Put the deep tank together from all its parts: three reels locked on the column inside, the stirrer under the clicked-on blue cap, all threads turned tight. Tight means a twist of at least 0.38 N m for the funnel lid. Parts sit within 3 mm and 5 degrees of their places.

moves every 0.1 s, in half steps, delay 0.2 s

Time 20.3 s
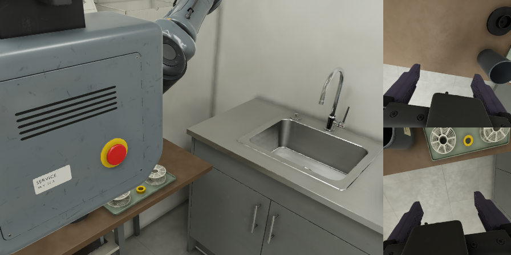C528 R454651487500600500570500572094e505527492 L349643458500600500570500571094e374619377

hold
L513500486508500509500
L535500464522500522500
L553502447528500530500
L558498444532500532500
L544498459524500523500
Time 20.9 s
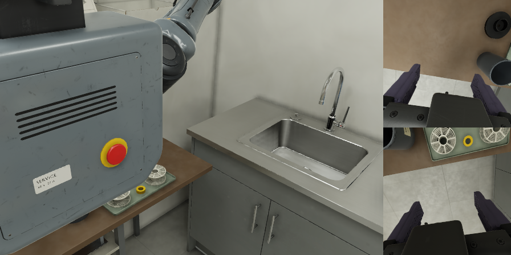C528 R454651487500600500570500572094e505527492 L354643453489599511570500572094e374624369

L520500479
hold
hold
L498502501500500500500
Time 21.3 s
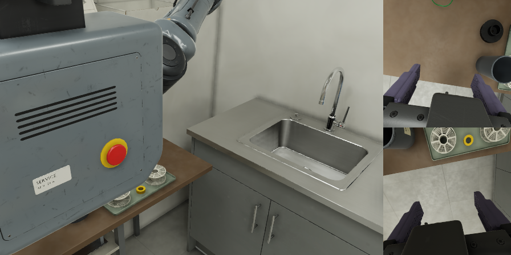C528 R454651486500600500570500572094e505527492 L362642446476594524570500572094e368630351

R500496500 L500496500
R500482500e500482500 L500482500e500482500
R500466500e500464500 L499464503e501464502
R498454501e502456499 L499454503e499456503
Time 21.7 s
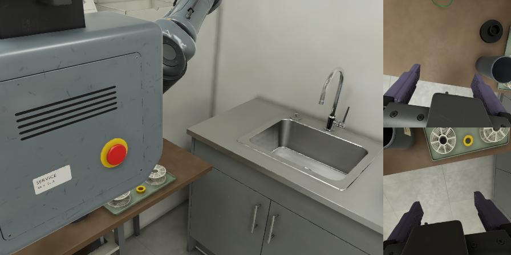C528 R454650486500600500570500572094e505527492 L362642446476594524570500572094e368630352

R500450500e505456497 L500452500e497458504
R500454500e503456498 L499454498e499460503
R500460500e500460500 L500458500e501460502
R500462500e498462501 L500462500e500460500
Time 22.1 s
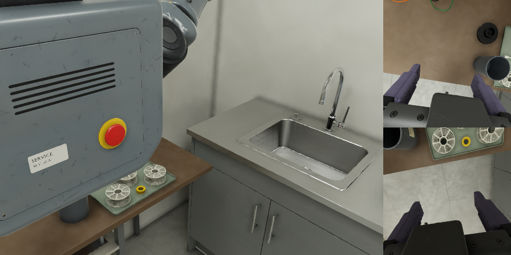C528 R454640486500600500570500572094e506518491 L362631446476594524570500572094e368621352

R500464500e498462501 L500464500e501460497
R500472500e493466504 L500472500e502462495
R500486500e493480504 Le502476495
hold
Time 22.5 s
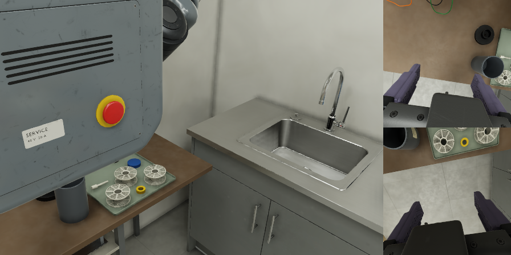C528 R454632487500600500570500572094e506509491 L362623446476594524570500572094e368613352

hold
hold
hold
L500498500
B501498499
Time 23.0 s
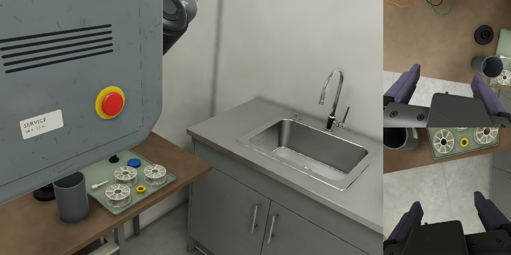C528 R454631487500600500570500572094e505507492 L362622446476594524570500572094e368610352

B502493498
B503488497
B505483495
B507478494
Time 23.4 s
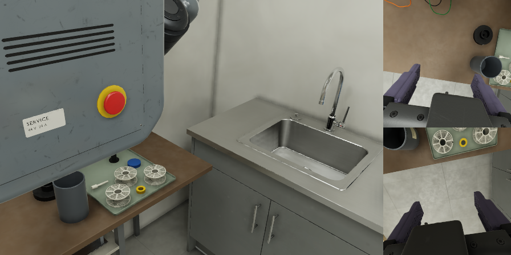C528 R455631488500600500570500571094e506507493 L363622448476594524570500571094e369610353

B508473492
B509468491
B511464490
B512460488
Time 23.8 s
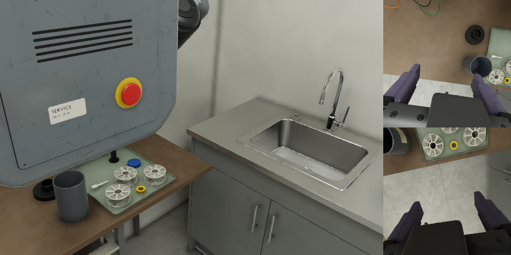C528 R463631497500600500572500570094e513507500 L370622459476594525572500570094e373610363

B513456487
B514452486
B515448485
B515445484
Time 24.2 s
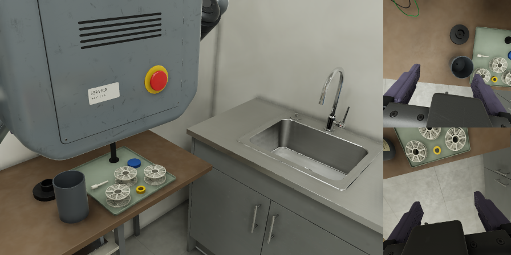C528 R477631514500600500574500567094e526507514 L383622479477594526574500567094e382610382

B516442484
B518439483
B518436482
R500500500 B518434481
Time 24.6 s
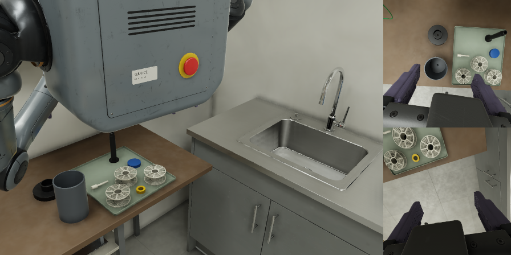C528 R497631534500600500577500563094e546507532 L401622504478594527577500563094e395610407

B519433480
B520432480
B520431480
B519430480
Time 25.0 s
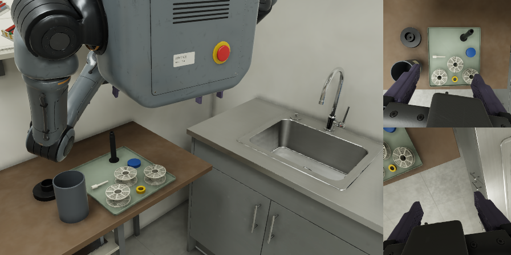C528 R522631558500600500581500559094e570507552 L424622534480594528581500559094e412610436

B519430480
B520430480
B520431480
B520432481
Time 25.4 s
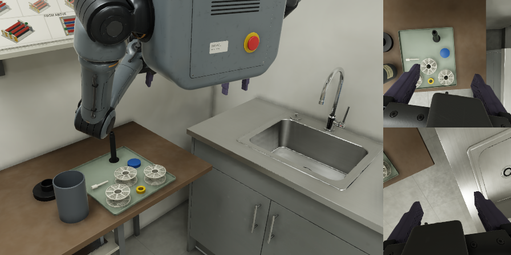C528 R550631581500600500585500553094e597507572 L451622563482594529585500553094e433610466

B519433481
B518434481
B518436482
B518439482
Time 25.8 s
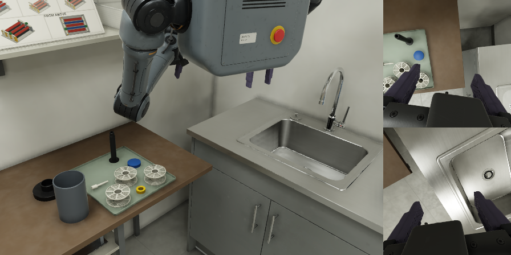C528 R578631601500600500588500548094e625507590 L478622589484594530588500548094e454610494

B517442483
B515445484
B515448485
B514452486
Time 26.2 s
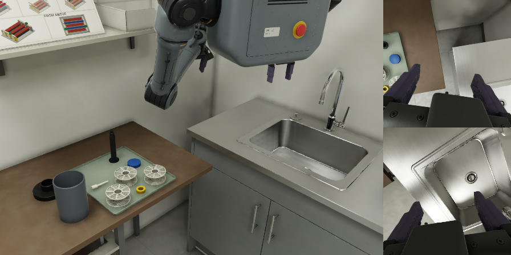C528 R604631618500600500590500543094e651507604 L504622612485594531590500543094e475610518

B513456488
B512460489
B510464489
B509468490
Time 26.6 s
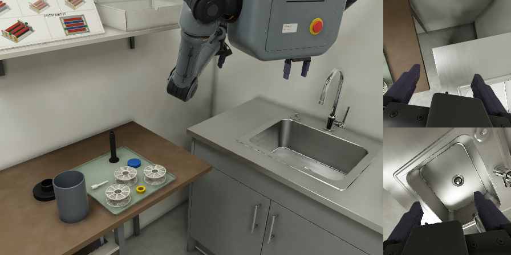C528 R625631630500600500592500540094e672507615 L525622628487594532592500540094e493610536

B508473492
B507478494
B505483495
B503488497
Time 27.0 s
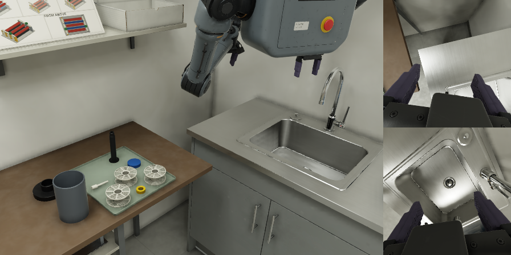C528 R639631638500600500593500537094e687507621 L539622638487594532593500537094e505610548

B502493498
hold
hold
hold
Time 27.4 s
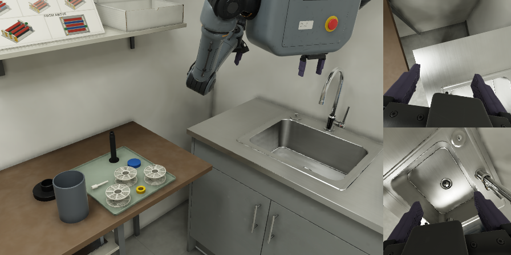C528 R644631640500600500593500536094e693507624 L543622641488594532593500536094e510610553

hold
hold
L497502499
L492512498500502504500
L481528495499506510500
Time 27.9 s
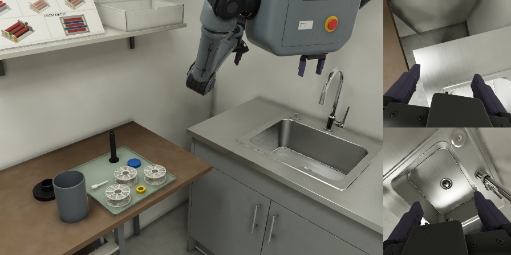C528 R644631640500600500593500536094e692507624 L543622641488594532593500536094e510610553

L468546488497512515500
L456562483495516519500
L446576473490520524500
L435590463488524527500
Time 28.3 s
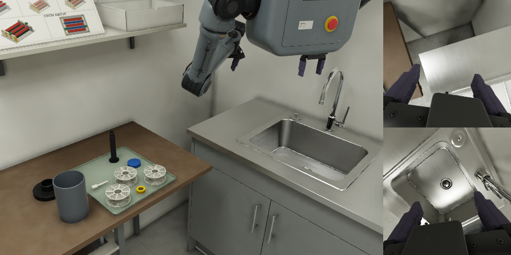C528 R644631640500600500593500536094e692507624 L538630639481593532595509530094e506610550

L424602451487530530500
L416612437483536530500
L408620419477538529500
L401620402473540525500
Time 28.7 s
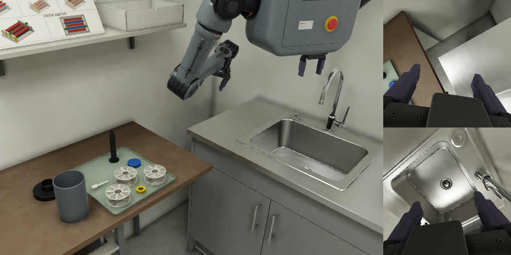C528 R644631640500600500593500536094e693507624 L523651630468590528595531508094e494609541

L394618381467542523500
L390614362463542521500e431462431
L386604346459540516500e431452435
L381588333455538514500e438446434
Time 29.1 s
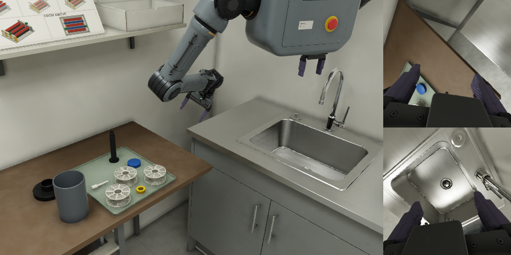C528 R644631640500600500593500536094e693507624 L500677607458588520583547470094e479605524

L384574318452534509500e443444436
L386554314453530506500e447442443
L391532318455526502500e454440448
L400516327456520499500e462442457
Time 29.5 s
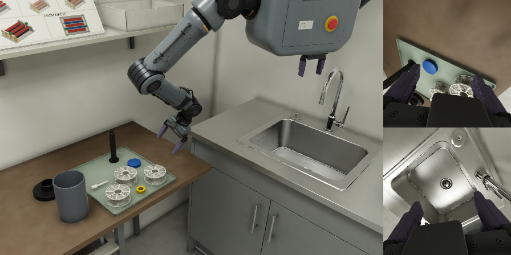C528 R644631640500600500593500536094e693507624 L474696569453588502566537434094e464593511

L411502341459514500500e470446467
L425492363465510499500
L440488385471508498500
L454486414478506498500
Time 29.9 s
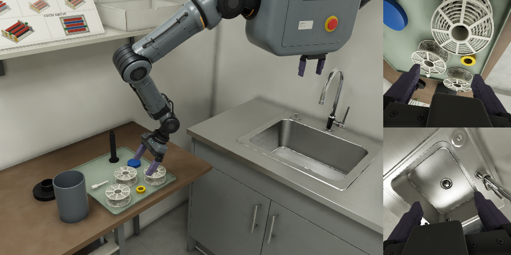C528 R644631640500600500593500536094e693507624 L452698531451585481554513417094e455580501

L469488442486504499500
L484492472491502500500
hold
L501500502
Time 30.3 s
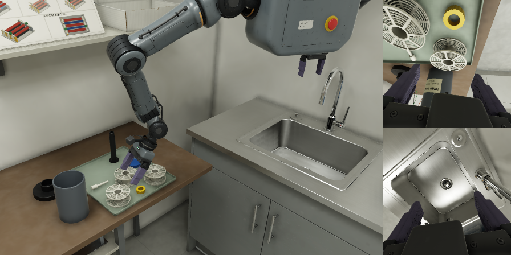C528 R644631640500600500593500536094e692507624 L443696514451582471551500414094e452572497

hold
hold
L490520494
L479538487
L476540486
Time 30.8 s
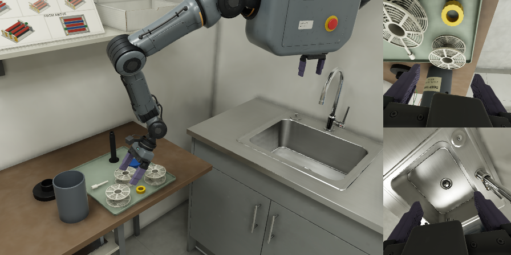C528 R644631640500600500593500536094e692507624 L443695514451582471551500414094e452572497

L480532488
L487520493
L494510497
hold
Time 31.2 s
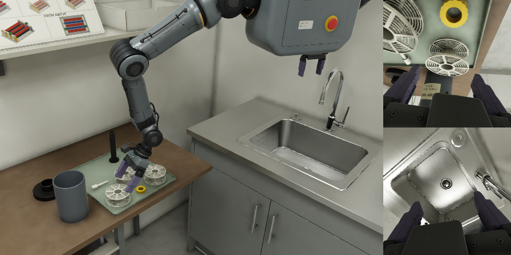C528 R644631640500600500593500536094e692507624 L438703511451582470551499414094e453576498

hold
hold
hold
L490516494
L482534489
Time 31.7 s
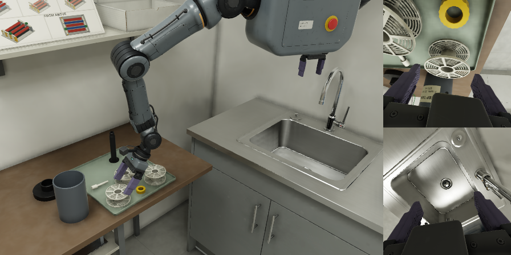C528 R644631640500600500593500536094e692507624 L438705511451582471551500414094e454577498

L482536489
L483528491
L490514494
hold
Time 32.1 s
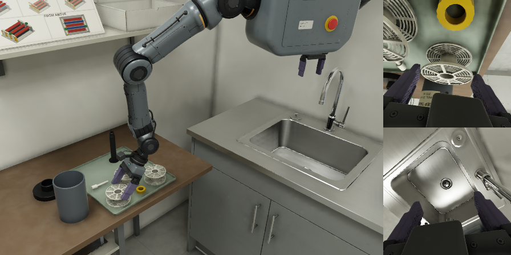C528 R644631640500600500593500536094e692507624 L435710509451582470551500414094e456580499

hold
L500500500500500500493
hold
hold
L500500500
